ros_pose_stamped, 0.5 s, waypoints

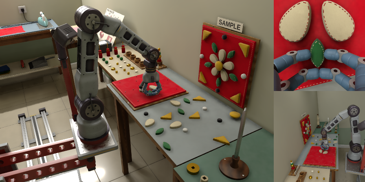R 685 45 23, 0 0 -100, 98 -20 0, 21, tips 19 -21 132, 18 16 132, -18 6 128, -18 -6 128. Base. Camera 206 -1093 756, 28 82 -50, 93 -35 -5
pose: {position: {x: 0.6849, y: 0.0452, z: 0.0233}, orientation: {x: 0.774, y: 0.633, z: -0.002, w: 0.001}}
gripper: {position: 0.0210}
thumb: {thumb_x: 0.0185, thumb_y: -0.0211, thumb_z: 0.1320}
index: {index_x: 0.0184, index_y: 0.0159, index_z: 0.1319}
middle: {middle_x: -0.0184, middle_y: 0.0059, middle_z: 0.1276}
ring: {ring_x: -0.0184, ring_y: -0.0064, ring_z: 0.1277}
base: {forward: 0.0000, left: 0.0000, turn_left: 0.000}

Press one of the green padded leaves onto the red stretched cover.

pose: {position: {x: 0.6855, y: 0.0413, z: 0.0383}, orientation: {x: 0.774, y: 0.634, z: -0.001, w: 0.000}}
gripper: {position: 0.0233}
thumb: {thumb_x: 0.0186, thumb_y: -0.0223, thumb_z: 0.1321}
index: {index_x: 0.0184, index_y: 0.0166, index_z: 0.1319}
middle: {middle_x: -0.0184, middle_y: 0.0069, middle_z: 0.1276}
ring: {ring_x: -0.0184, ring_y: -0.0074, ring_z: 0.1277}
base: {forward: 0.0000, left: -0.0003, turn_left: 0.000}
